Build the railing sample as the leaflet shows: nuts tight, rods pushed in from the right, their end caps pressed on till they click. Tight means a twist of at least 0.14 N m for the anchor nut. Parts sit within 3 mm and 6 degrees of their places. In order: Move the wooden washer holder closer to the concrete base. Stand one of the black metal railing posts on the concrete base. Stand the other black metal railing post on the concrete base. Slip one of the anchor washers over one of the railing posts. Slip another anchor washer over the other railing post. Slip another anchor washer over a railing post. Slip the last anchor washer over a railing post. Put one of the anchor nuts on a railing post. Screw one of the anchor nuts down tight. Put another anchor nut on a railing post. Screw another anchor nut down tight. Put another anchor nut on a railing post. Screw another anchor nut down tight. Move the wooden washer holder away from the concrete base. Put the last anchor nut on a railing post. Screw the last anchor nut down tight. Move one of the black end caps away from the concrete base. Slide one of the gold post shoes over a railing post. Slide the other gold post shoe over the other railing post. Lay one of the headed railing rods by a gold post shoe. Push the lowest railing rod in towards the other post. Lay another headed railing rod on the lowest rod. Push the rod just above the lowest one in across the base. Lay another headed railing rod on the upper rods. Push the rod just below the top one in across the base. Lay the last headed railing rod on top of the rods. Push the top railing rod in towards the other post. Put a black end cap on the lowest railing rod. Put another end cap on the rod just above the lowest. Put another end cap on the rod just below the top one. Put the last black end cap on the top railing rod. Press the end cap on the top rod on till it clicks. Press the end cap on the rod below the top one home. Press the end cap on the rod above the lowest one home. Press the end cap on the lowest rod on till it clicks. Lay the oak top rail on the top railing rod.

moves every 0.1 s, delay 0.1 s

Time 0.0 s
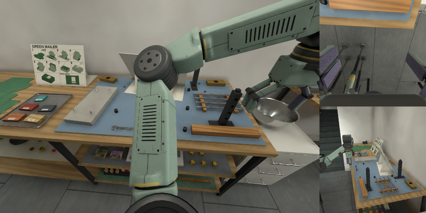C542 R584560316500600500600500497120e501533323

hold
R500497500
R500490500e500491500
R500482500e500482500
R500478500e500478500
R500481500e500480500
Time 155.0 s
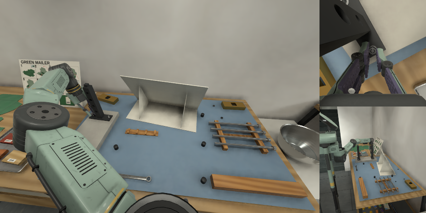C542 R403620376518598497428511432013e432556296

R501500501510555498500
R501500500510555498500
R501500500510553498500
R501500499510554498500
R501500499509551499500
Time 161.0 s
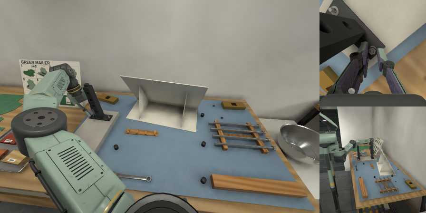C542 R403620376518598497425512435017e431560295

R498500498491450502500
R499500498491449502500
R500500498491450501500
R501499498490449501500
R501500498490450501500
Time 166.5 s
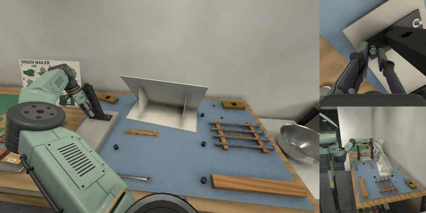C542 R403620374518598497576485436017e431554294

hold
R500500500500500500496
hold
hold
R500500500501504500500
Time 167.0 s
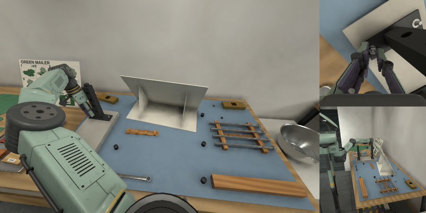C542 R404620374518598497576484437014e431554294

R499500501504522499500
R499501502507541498500
R499501502509549498500
R499501502510551499500
R500501502510550499500
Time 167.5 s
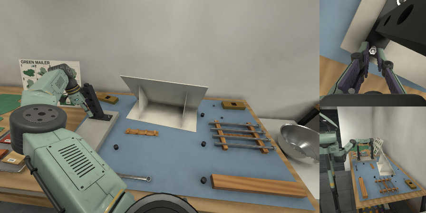C542 R403620375518598497525492403014e431557295

R500501502509550498500
R500500502509552498500
R501500502510552498500
R501500501510551498500
R501500501510551498500
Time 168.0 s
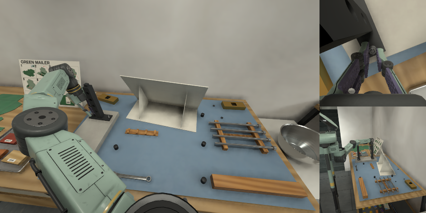C542 R403620376518598497435510425014e431560296

R501500501510550499500
R501500501510551499500
R501500500509551498500
R501500500509551498500
R501500499509551498500
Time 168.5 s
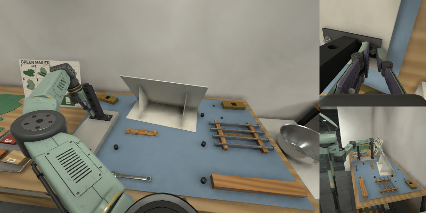C542 R404620376518598497402518503013e430562295

R501500499509548498500
R500501499506530499500
R499501500501507500504
R499501500496480501500
R499501501493459501500e501495502
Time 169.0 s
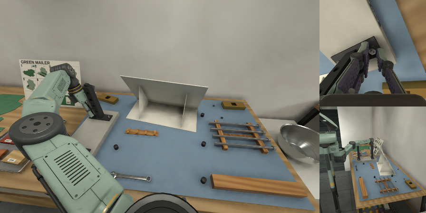C542 R405620376518598497421516559017e429563294

R499500501491451501500
R498500501490448502500
R498500500491448502500
R498500499491449502500
R498500499491449502500
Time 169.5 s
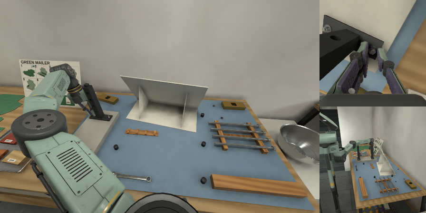C542 R404621376518598497406516469017e430562295

R499501499491448502500
R499500498491449501500
R499499498491449501500
R499499499491450501500
R499500498490449502500
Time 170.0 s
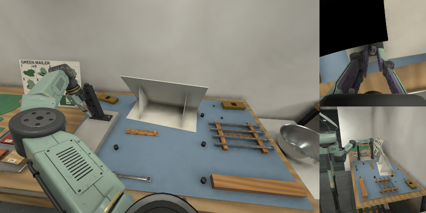C542 R403621375518598497473502404017e430559295

R501500498490449502500e503491500
R501500498491450501500
R501500499491449501500
R501500499491453501500
R501500499495471501500
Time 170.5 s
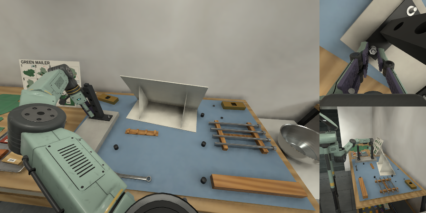C542 R403621374518598497564486424017e431556295

R500500499499490501500
hold
R500500500
R500500500500501500495
hold
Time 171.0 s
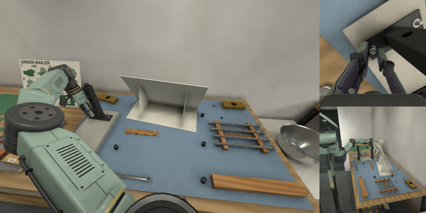C542 R403620374518598498576485437017e431554294

hold
R500500501
R500500501500503500500
R500500501504521499500
R499500502507541498500
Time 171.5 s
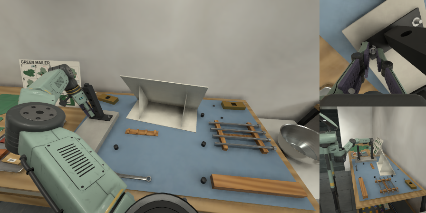C542 R403620374518598497571485431013e431555294

R499500502509549498500
R499501502510551499500
R500501502510550499500
R500501502509551498500
R501500502509551498500
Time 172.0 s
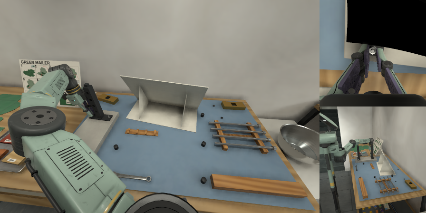C542 R403621375518598497487500401013e430558295

R501500501509551498500
R501500501510550498500
R501500501509550498500
R501500501509550499500
R501500500510550499500
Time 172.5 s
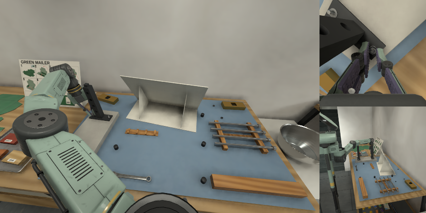C542 R404621376518598496411515456013e430561296

R501500500510550498500
R501500499509551498500
R501500499509551498500
R501500499509548499500
R500500499505529499500
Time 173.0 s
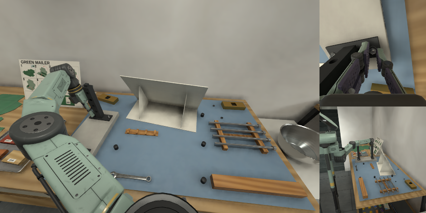C542 R405620376518598497415517549013e429563295

R499501500501507500504
R498501500496480501500e502495502
R498501500492459501500
R499500501491451501500
R499500501491448502500
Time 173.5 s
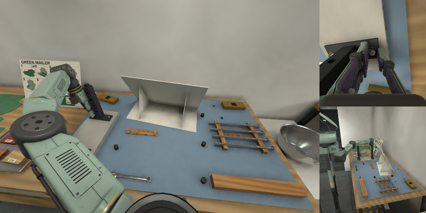C542 R404621376518598497406519527017e429562295

R498500500491449502500
R498500500491449502500
R498500499491449501500
R499500499491450501500
R499500498490449502500
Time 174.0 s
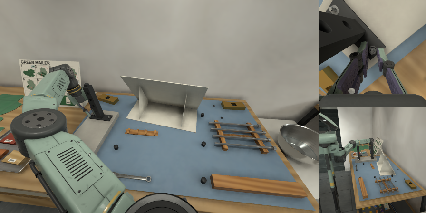C542 R403621376518598497425512435017e430561295

R499500499490448502500
R499500498491450501500
R500500498491450501500
R500500498491449502500
R501500498491449502500
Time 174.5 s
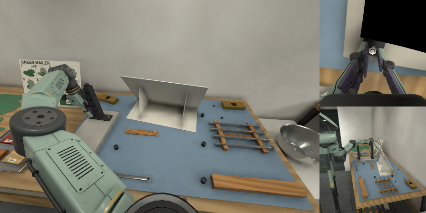C542 R403621375518598497512495401017e430559295

R501500498491450501500
R501500499491453501500
R501500499494471501500e503494502
R501499500498489500500
hold
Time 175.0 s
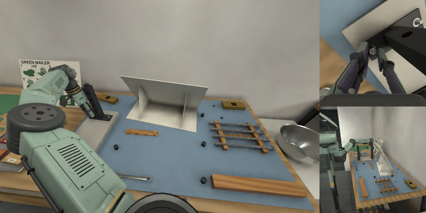C542 R404621374518598497575484436017e431555294

R499500500500500500495
hold
hold
hold
R500500500501504500497
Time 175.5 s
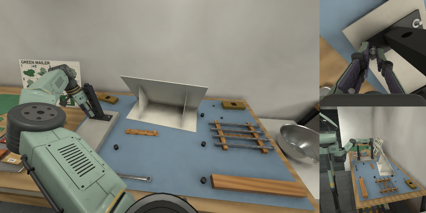C542 R403621374518598497576484437013e431555294

R499501501504522500500
R499501501507540499496
R499501502509549498509
R499501502510551498500
R500501502510551499490
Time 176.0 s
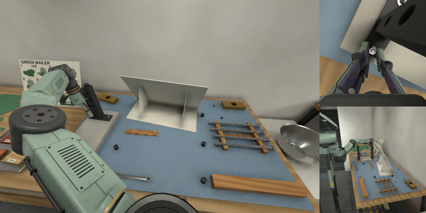C542 R403621375518598497525492404013e431557295

R500500502510551499509
R500500502509551498500
R501500502509552498500
R501500501510550498500
R501500501510550498500
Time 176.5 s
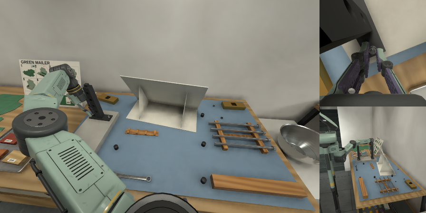C542 R403621376518598497434509425013e430560296

R501500501509550499500
R501500500509551499500
R501500500509551498500
R501500500509552498500
R501500499509551498500
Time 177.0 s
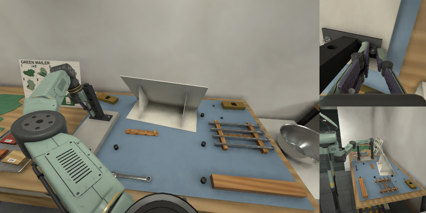C542 R404621376518598497403518513013e430562295

R501500499509547498500
R500500499506529499500
R499501500501506500510
R498501500496480501504
R499501501492459501500
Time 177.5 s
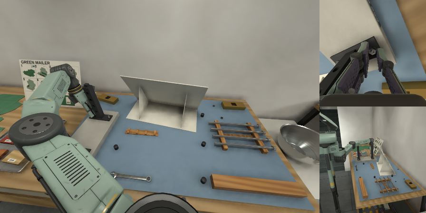C542 R404621376518598497421516558017e429564294

R499500501491451502500e503493502
R499500501491449502500
R498500500491449502500
R498500500491449501500
R498500499491448501500
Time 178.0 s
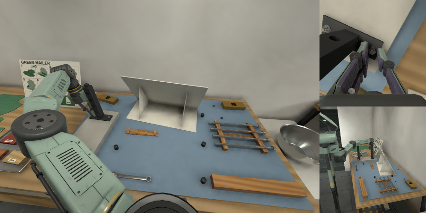C542 R404621376518598497406516469017e430562295

R499500498491449502500
R499500498490450502500
R499500499490449501500
R499500499491449501500
R500500498491450502500
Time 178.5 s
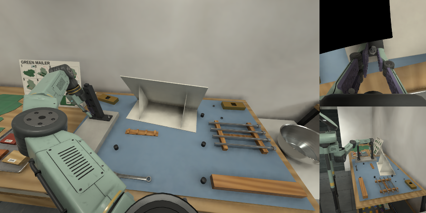C542 R403621375518598497474502404017e430560295

R500500498491450502500
R500500498491449502500
R501499498491448501500
R501499498491452501500
R501500499494472501500e504494502
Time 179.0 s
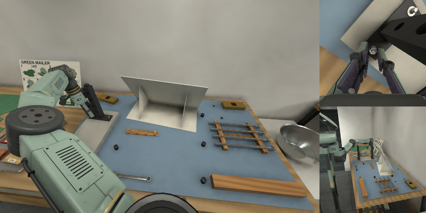C542 R403621374518598497564486424017e430557294

R501500501498490500500
hold
hold
R500500500500501500495
hold
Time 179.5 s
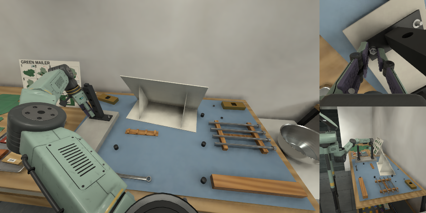C542 R403621374518598497576484437017e431555295

hold
hold
R499501500501503500500
R499501500504521500500
R499501501508541499500
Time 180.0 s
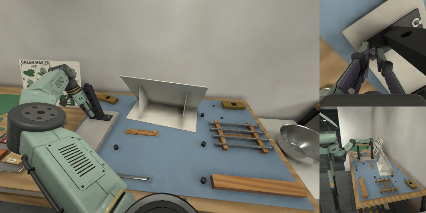C542 R403621374518598497571485432013e431555295

R499501502509549498500
R499500502509551499500
R499500502510551499500
R500500502510551498500
R500500502509551498500
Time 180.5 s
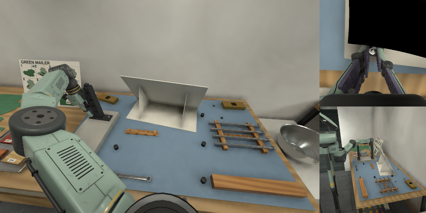C542 R403621375518598497486500401013e430558295

R500501502509550499500
R501500501510550499500
R501500501510551498500
R501500501509551498500
R501500500509550499500
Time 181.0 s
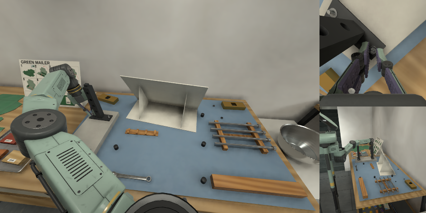C542 R404621376518598497412515455013e430561295

R501500500510551499500
R501500500509551498500
R501500499509550498500
R501500499509548498500
R500500499505529499500
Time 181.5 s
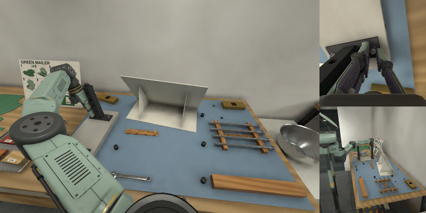C542 R405620376518598497415517549013e429563294

R499501500501507500504
R499501500496480501500
R498501501492459502500
R499500501491451502500
R499500501491450501500e503494501
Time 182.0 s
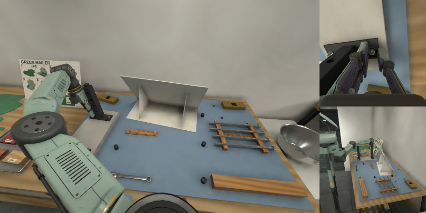C542 R404621376518598496405518527017e429563295

R498500500491448501500
R498500500491449502500
R498500499491449502500
R499500499491450502500
R499500498490449501500
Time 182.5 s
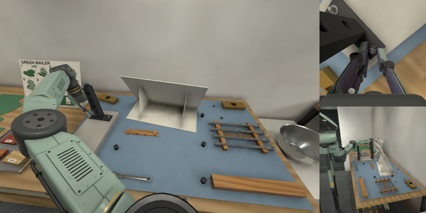C542 R403621376518598497425512435017e430561295

R499500498490449501500
R500500498491450502500
R500500498491448502500
R500500498491449501500
R500500498490449501500
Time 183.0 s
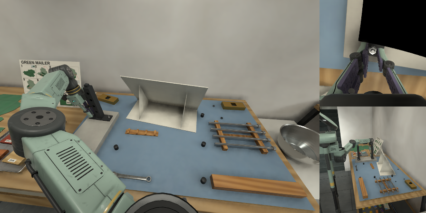C542 R403621375518598497501497400017e430559295

R501499499490449502500
R501499499492453502500
R501500499495471501500
hold
hold
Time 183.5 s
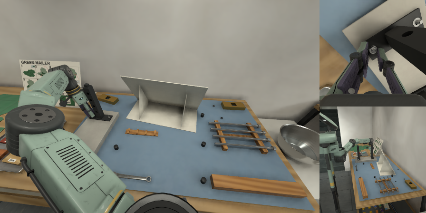C542 R403621374518598497576484437017e431556294

R500500500500500500495
hold
hold
hold
R500500500501504500497
